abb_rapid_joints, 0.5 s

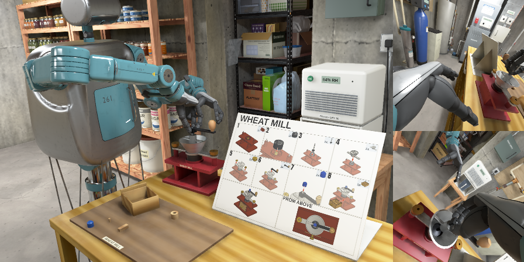R joints 106 33 -109 109 88 -35 1, 455 -23 200, 13 2 -99, 26 97 5, 14, tips 15 33 124, 24 62 125, 6 62 126. L joints -11 42 11 131 70 -56 46, 388 215 167, 4 -82 -57, -99 -12 9, 96, tips 15 12 123, 21 -106 124, 4 -106 125. Torso joints 373. Base. Camera 1002 -1079 550, -43 85 -29, 90 43 -7
T_ROB_R: MoveAbsJ [106.1,32.9,-108.5,108.6,88.0,-35.5,0.6], vmax, fine, tool0;
T_ROB_R: g_MoveTo 14.1;
T_ROB_R: Set_thumb [14.9,32.9,124.2];
T_ROB_R: Set_index [24.3,62.0,124.8];
T_ROB_R: Set_middle [5.9,62.1,125.6];
T_ROB_L: MoveAbsJ [-10.7,41.6,10.9,130.6,70.3,-56.4,46.5], vmax, fine, tool0;
T_ROB_L: g_MoveTo 96.0;
T_ROB_L: Set_thumb [15.1,11.9,123.1];
T_ROB_L: Set_index [21.2,-105.6,124.3];
T_ROB_L: Set_middle [4.1,-106.2,125.3];
Set_torso [373.2];
Set_base [0.0,0.0,0.0];

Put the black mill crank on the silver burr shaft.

T_ROB_R: MoveAbsJ [104.8,32.6,-108.6,107.7,88.9,-35.3,-2.4], vmax, fine, tool0;
T_ROB_R: g_MoveTo 0.1;
T_ROB_R: Set_thumb [16.5,51.0,117.8];
T_ROB_R: Set_index [22.9,53.6,122.0];
T_ROB_R: Set_middle [5.6,52.4,121.4];
